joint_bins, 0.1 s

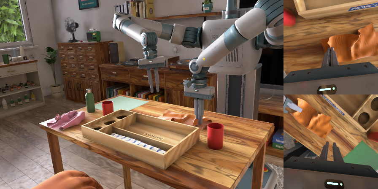R joints 118 51 -121 129 -81 68 42, 469 -232 133, 0 9 -100, 50 -86 -8, 18. L joints 109 11 -128 115 94 -52 96, 488 29 21, 0 0 -100, 0 -100 0, 2. Torso joints 603. Base. Camera 1415 495 460, -73 -63 -28, -64 77 -6

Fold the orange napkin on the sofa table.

128 128 128 128 128 128 128 36 130 129 129 129 130 127 128 0 128 128 128 128
